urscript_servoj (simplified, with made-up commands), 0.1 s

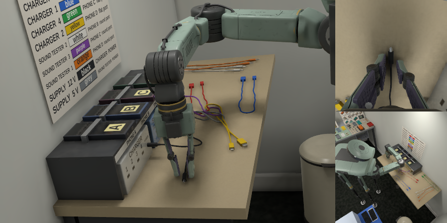R joints -27 95 -89 110 95 -90 -8, 296 464 825, 1 -1 -100, 58 82 0, 21. Torso joints 619. Base. Camera -564 892 1360, 83 -40 -38, -49 -86 -17
servoj([-0.4630, 1.6640, -1.5486, 1.9194, 1.6646, -1.5686, -0.1455])
rq_move(210)
set_torso([0.619])
set_base([0.000, 0.000, 0.0000])

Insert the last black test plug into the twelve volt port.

servoj([-0.4634, 1.6548, -1.5624, 1.9215, 1.6514, -1.5576, -0.1443])
set_torso([0.620])
